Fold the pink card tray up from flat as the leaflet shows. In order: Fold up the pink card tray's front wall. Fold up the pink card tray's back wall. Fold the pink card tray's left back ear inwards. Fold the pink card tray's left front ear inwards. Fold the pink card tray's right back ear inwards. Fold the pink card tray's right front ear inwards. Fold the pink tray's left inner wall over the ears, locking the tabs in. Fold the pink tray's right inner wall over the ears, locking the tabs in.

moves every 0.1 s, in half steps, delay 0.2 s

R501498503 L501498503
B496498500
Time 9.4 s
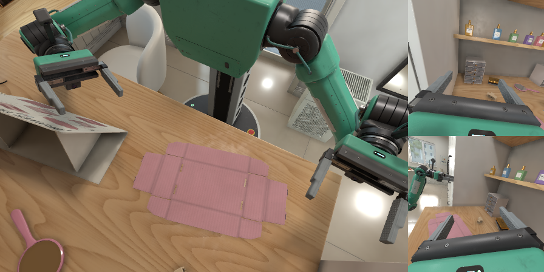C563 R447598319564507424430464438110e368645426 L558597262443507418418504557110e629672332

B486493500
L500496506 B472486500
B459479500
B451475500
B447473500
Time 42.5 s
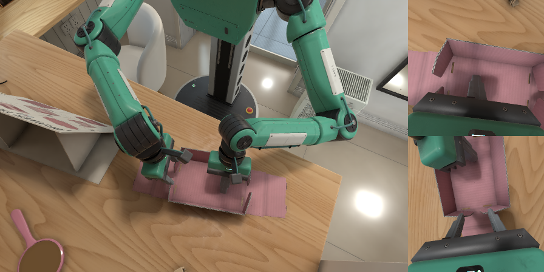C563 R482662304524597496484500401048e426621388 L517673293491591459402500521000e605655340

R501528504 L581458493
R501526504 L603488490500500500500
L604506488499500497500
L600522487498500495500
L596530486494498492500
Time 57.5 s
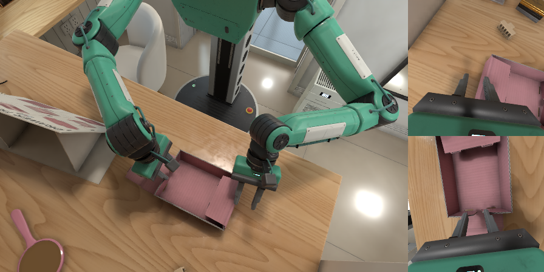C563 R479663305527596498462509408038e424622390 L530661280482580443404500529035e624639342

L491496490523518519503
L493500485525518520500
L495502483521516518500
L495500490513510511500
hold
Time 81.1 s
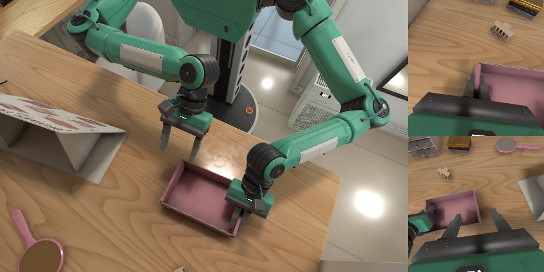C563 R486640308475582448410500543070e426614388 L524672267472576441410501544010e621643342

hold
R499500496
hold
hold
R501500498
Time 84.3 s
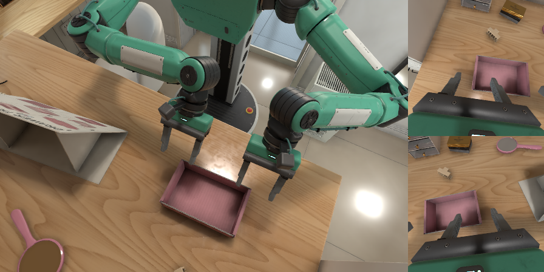C563 R487640307475582448410500543070e426614388 L532640284476582448410501544070e627629341

hold
hold
hold
hold
hold
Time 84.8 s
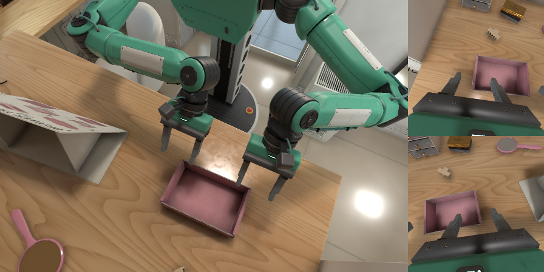C563 R487640307475582448410500543070e426614388 L532640284476582448410501544070e627629341

done
